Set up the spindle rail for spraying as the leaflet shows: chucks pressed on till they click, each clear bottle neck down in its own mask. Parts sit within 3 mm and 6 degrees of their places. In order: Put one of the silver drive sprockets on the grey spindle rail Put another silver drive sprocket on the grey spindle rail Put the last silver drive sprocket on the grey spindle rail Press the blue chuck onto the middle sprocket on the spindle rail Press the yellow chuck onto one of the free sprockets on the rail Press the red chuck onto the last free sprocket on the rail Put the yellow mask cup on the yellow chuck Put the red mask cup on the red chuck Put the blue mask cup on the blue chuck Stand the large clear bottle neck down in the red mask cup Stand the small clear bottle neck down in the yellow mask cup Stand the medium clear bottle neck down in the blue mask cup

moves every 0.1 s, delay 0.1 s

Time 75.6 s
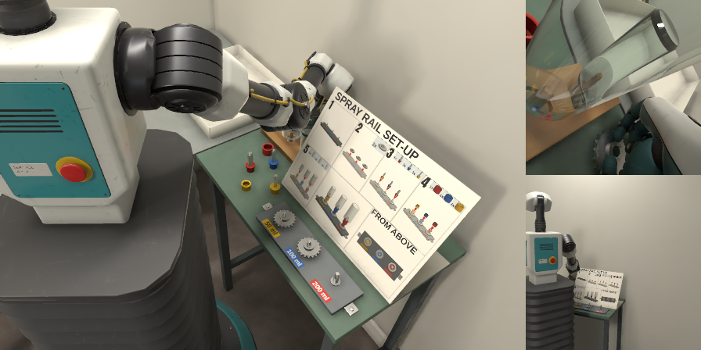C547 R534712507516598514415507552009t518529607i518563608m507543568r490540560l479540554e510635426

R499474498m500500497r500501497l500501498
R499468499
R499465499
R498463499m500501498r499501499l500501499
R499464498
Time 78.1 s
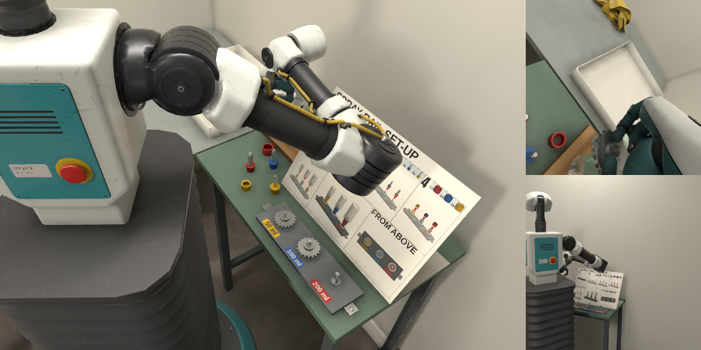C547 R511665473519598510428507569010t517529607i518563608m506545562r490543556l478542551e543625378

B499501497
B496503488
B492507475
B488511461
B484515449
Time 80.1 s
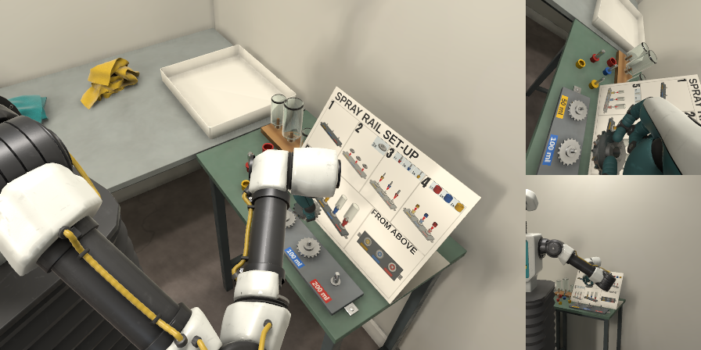C547 R523664382521598497484507598010t517529607i518563608m506545563r490543556l478542551e491625287

Rm500499503r500499502
Rr500499502
hold
hold
hold
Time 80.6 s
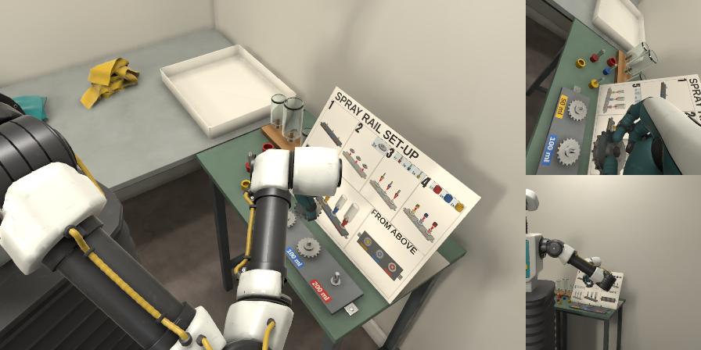C547 R523664383521598497484507598009t517529607i518563608m506544566r490541559l479541553e492625287

hold
R503503500500497500500
R506507499500493500500
R510512497500488500500
R513516495501485500500
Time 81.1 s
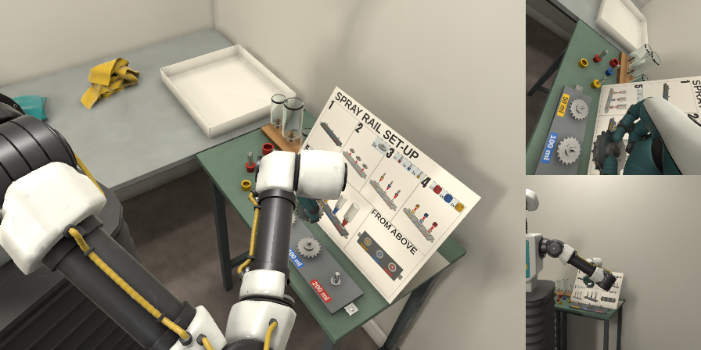C547 R525666382521598498478507597009t516529607i518563608m506544566r490541559l479541553e492625287

R516520491501482500500
R517522488501481500500t500502498i501495497
R518525484500480500500
R519528482500480500500i501495497r500501499
R518531480500480500500t500501499
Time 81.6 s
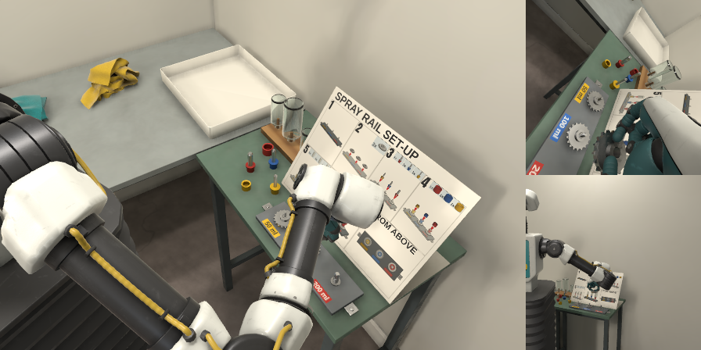C547 R533677377520598505451506587009t517529607i518562608m506544566r490541559l479541553e493624289

R516532481500480500500i501496498
R513532483500481500500r500500501
R511530485500482500500t500502498
R509525488500485499500i500496498
R507520491500489499500t500503498i500495498r500500499
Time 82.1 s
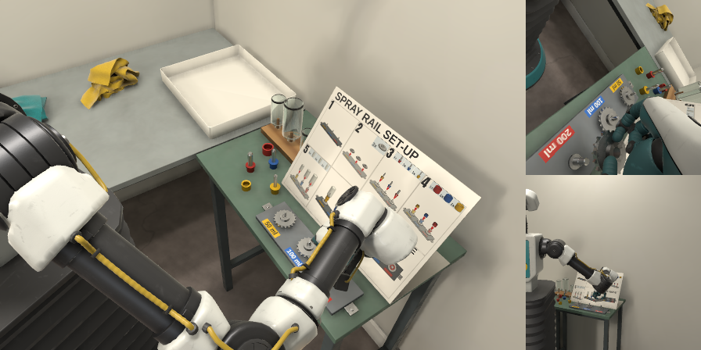C547 R540692369517598511427505568009t517529607i518562608m506544566r490542559l479541553e492632297

R503511495500494500500m500501499
Rt500502498i501496498
Rm500501500
R499498500m500499501r499500500
Rt499501499
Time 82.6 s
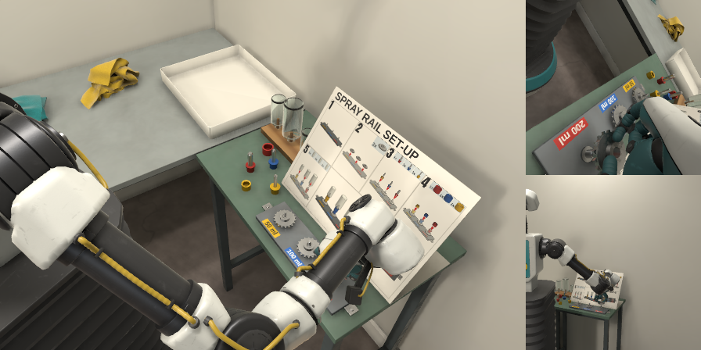C547 R541697367516598513422505562010t517529607i518563608m506545565r490542559l479541553e492635302

R499501500
R499506499
R499510499
R499510500
R499511500
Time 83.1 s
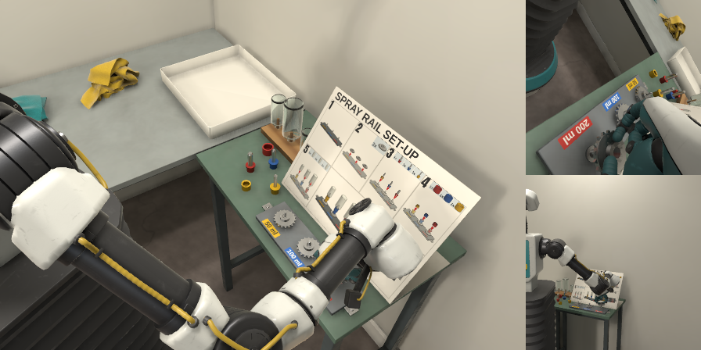C547 R541700367516598513422505562009t517529607i518562608m506544566r490542559l479541553e491636303

R499515500
R499517500
R499516500
R499511500
R500505500
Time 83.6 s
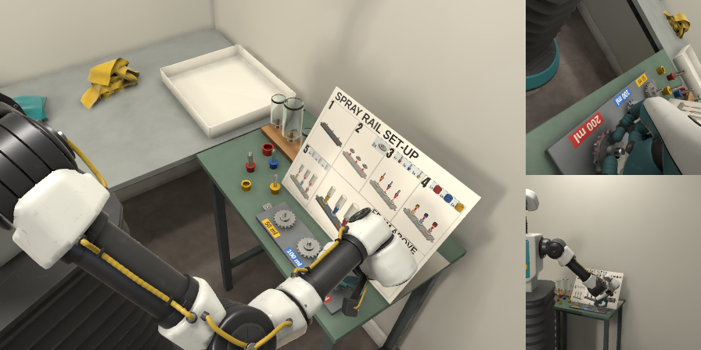C547 R541707367516598513422505562009t517529607i518562607m506544566r490542559l479541553e489639307

Rt500502499r500500501l500500501
Rr501500500
Rt500503499i500495498m500501499r500500499l500500499
Rt500502499i500495498
Rt500501499i500498499m500500499r499500500l500500499
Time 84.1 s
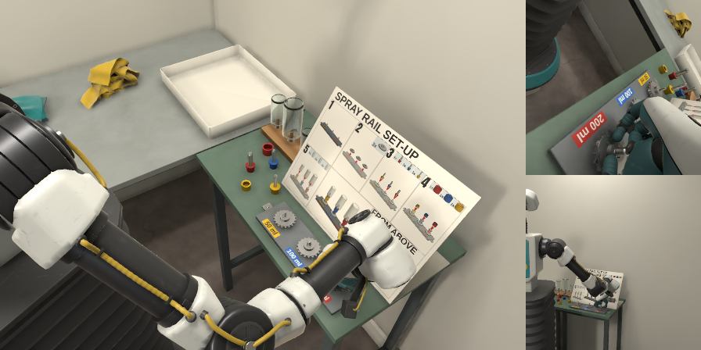C547 R541708367516598513422505562009t517530607i518563608m506544566r490542559l478541553e489640308

R500498501t500499500i501501500m500499501r500500501l500500501
Rt499496500i500503500
Rt499494501i500505500
Rt500496500i499506500m500500504r500499503l500500502
R498496500i499504500m500500505r500499505l500500503
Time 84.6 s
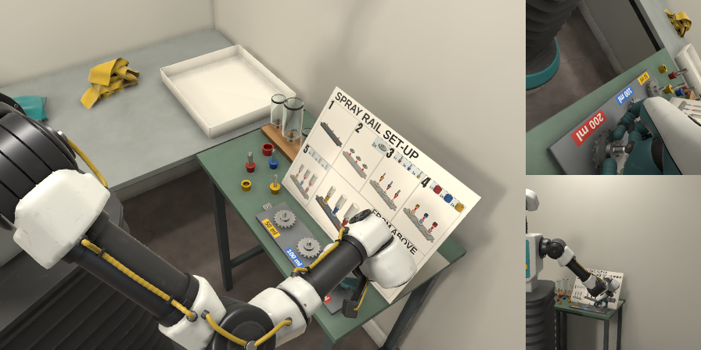C547 R541708367516598513422505562015t517525607i518567608m506544567r490542559l478541554e489640308

R498488500m500500506
R498479501r500499503
R497474509m500500503r500500502l500500502
R494475518501499500500r500500502
R489475533
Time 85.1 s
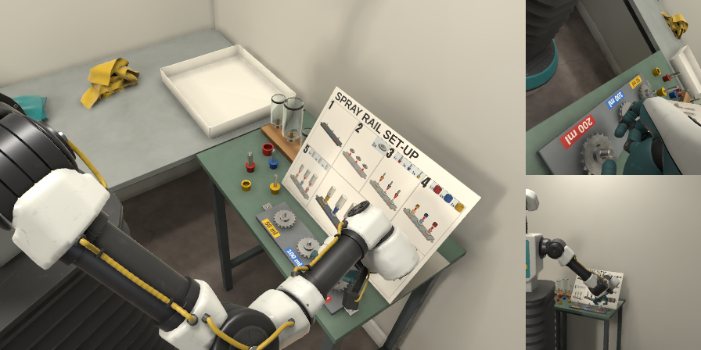C547 R541701368517598513422505562017t517524607i517569608m506543574r490540565l478540558e490638305

R486473545502499499500l501499501
R484473553502499499500
R482475556502500499500
R481478557502500499500l501499501
R480481557503501498500
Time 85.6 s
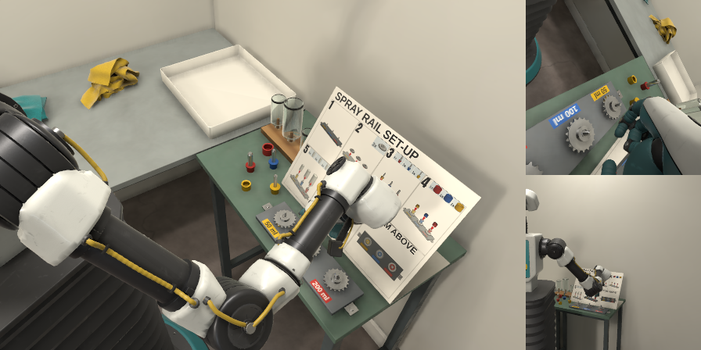C547 R534690390517597516421504562017t517524607i517569608m506543574r490540566l479539559e488643316

R480484558503502498500
R479487558503502499500
R479489558503502499500
R479490558503501499500
R479491558503501498500
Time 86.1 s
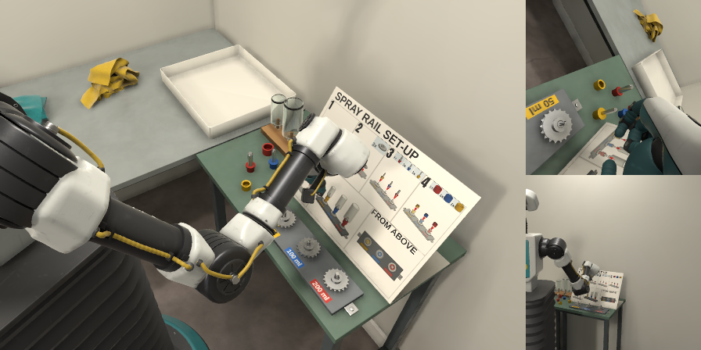C547 R526684418520596520423503564017t517524607i517569608m506543574r490540566l479539560e481648340

R478491559503501498500
R478493558503502498500
R477493558503502498500
R477494556503503498500
R477494553503503498500
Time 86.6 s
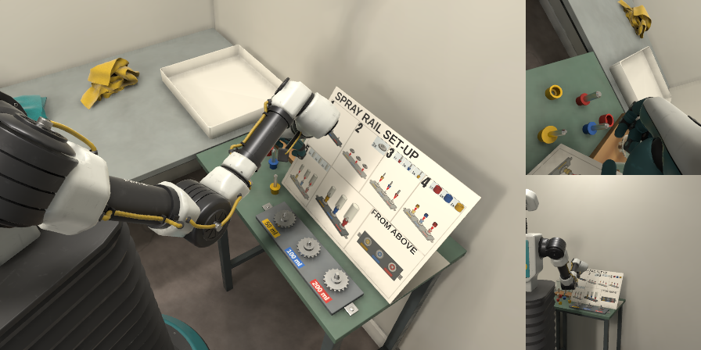C547 R516682445522595523425502566017t517524607i517569608m506543574r490540566l479539560e471645364

R480495543503503499500
R485496532502502499500
R491497517502502499500
R496498507501501499500
R498499500
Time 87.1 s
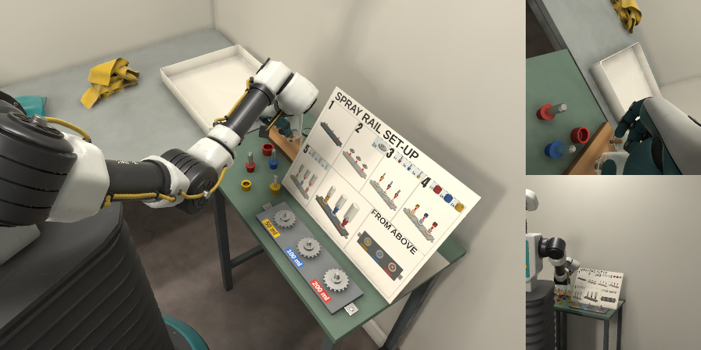C547 R510680462525594525427500569017t517524607i517569608m506543574r490540566l479539560e465639377

hold
R498498500
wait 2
Rt500498504i499504506
Rt501489513i498515515
Rt501476517i498527516
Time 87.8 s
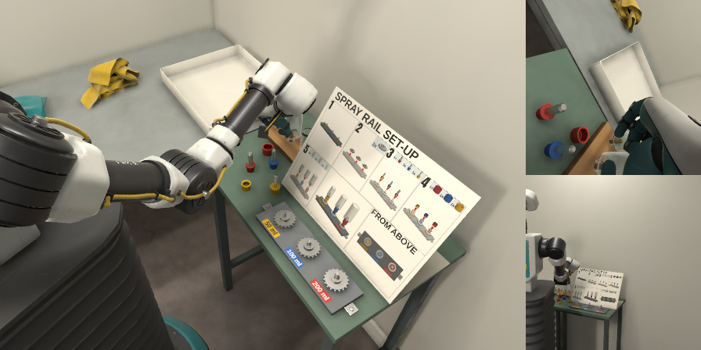C547 R510680462525593525427501569020t517523609i516572612m506543574r490540566l479539560e464640378

Rt499471512i500530508
Rt500475504i501519501
Rt498486499
Rt498494499i500502500
hold
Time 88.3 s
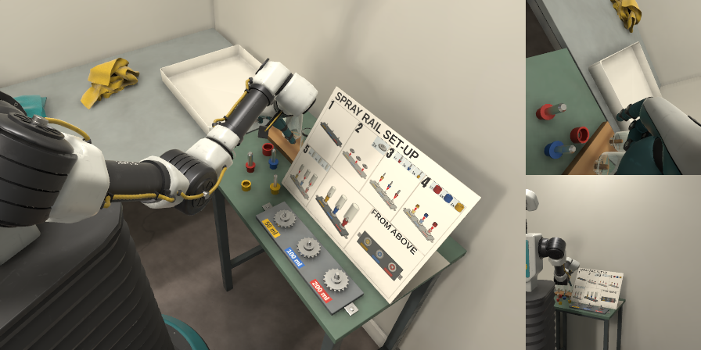C547 R510680462525593525427501569070t517489623i516605624m506543574r490540566l479539560e464640377

hold
R497508498t500510501i500495501
R496519496t500513501i500488501
R495527495t500514501i500488501
R495525496501500500500t500512500i500492499
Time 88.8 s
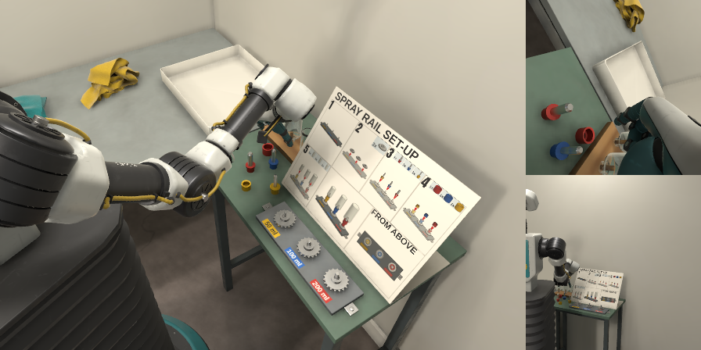C547 R509685461525594525427501569055t516499624i515595626m506543574r490540566l479539560e464641377

R496516497t500512500i500491499
Rt500513500i500490500
Rt500512500i500488500
R499498500t500510500i500488500
Rt500509500i500488500
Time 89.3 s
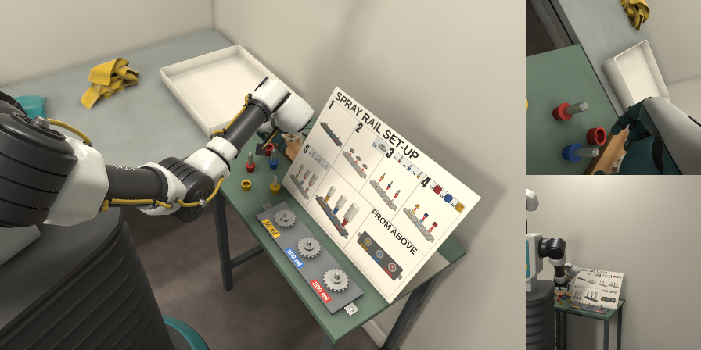C547 R508691460525593526427500569029t515517625i516579626m506543574r490540566l479539560e463642375

Rt500498500i500499500
Rt500503499i500495499m500500499r500500499l500501499
Rt500509498i500490498m500500497r500500497l500500497
Rt500504500i500495500m499500500r500499500l500501500
Rt500499501i500502501m500500501r500500501l500500501
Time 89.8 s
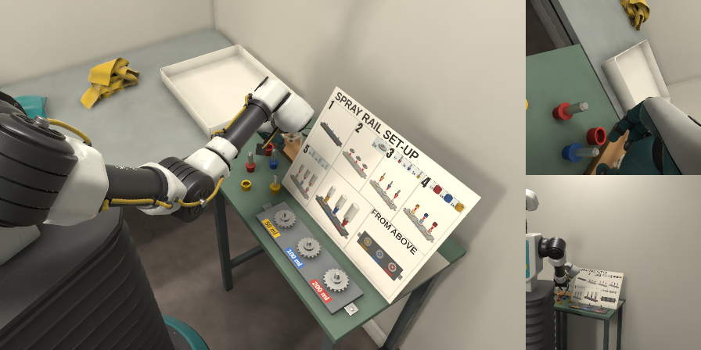C547 R508691460525593526427500569014t515526623i516566624m506543572r490540564l479539558e463642375

Rt500501500i500499500r500500501l500500501
R499503500t500501500i500499500l500500501
R498510500t500506499i500493499m500500499r500500499l500500499
R498518499t499500500i499501500m500500501r500500501l500500501
R499523499r500500501
